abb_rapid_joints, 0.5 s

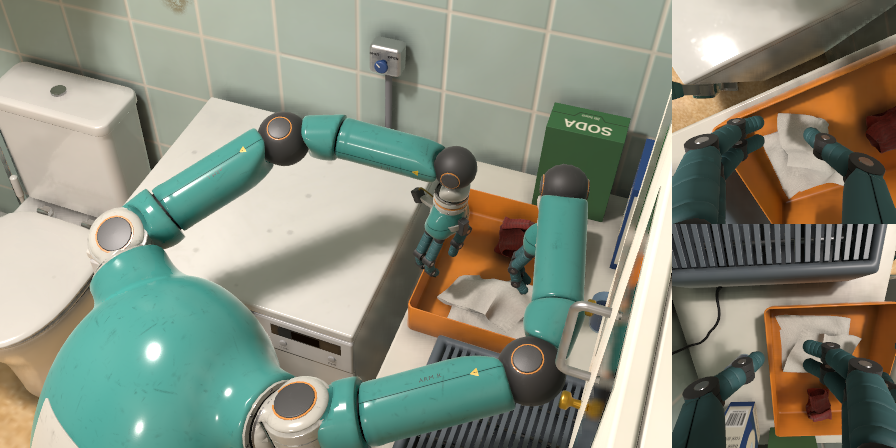R joints 121 70 -73 77 102 -104 -79, 578 -277 1021, 0 0 -100, -44 90 0, 42, tips 0 -30 146, 12 29 146, -12 29 147. L joints 136 22 -92 58 -66 89 62, 544 -80 959, -1 4 -100, 100 -2 -1, 43, tips 0 30 146, 12 -30 146, -12 -29 147. Torso joints 386. Base. Camera -292 -765 2181, 45 53 -72, 74 -67 -3
T_ROB_R: MoveAbsJ [121.4,69.6,-72.6,77.4,102.3,-104.1,-78.9], vmax, fine, tool0;
T_ROB_R: g_MoveTo 41.8;
T_ROB_R: Set_thumb [0.0,-30.3,145.5];
T_ROB_R: Set_index [11.5,28.5,146.4];
T_ROB_R: Set_middle [-11.5,28.7,146.8];
T_ROB_L: MoveAbsJ [135.9,22.2,-91.6,58.2,-65.8,89.4,61.7], vmax, fine, tool0;
T_ROB_L: g_MoveTo 42.6;
T_ROB_L: Set_thumb [0.0,30.3,145.6];
T_ROB_L: Set_index [11.5,-29.6,146.5];
T_ROB_L: Set_middle [-11.5,-29.2,146.7];
Set_torso [386.2];
Set_base [0.0,0.0,0.0];

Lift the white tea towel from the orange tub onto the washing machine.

T_ROB_R: MoveAbsJ [121.1,70.5,-72.5,77.2,102.1,-104.2,-80.0], vmax, fine, tool0;
T_ROB_R: g_MoveTo 42.1;
T_ROB_R: Set_thumb [0.0,-30.3,146.0];
T_ROB_R: Set_index [11.5,28.5,146.6];
T_ROB_R: Set_middle [-11.5,29.4,147.1];
T_ROB_L: MoveAbsJ [135.5,15.4,-92.0,48.6,-66.3,90.5,60.0], vmax, fine, tool0;
T_ROB_L: Set_thumb [0.0,30.6,145.6];
T_ROB_L: Set_index [11.5,-30.0,146.5];
T_ROB_L: Set_middle [-11.5,-29.6,146.7];
Set_base [0.0,-0.1,0.0];
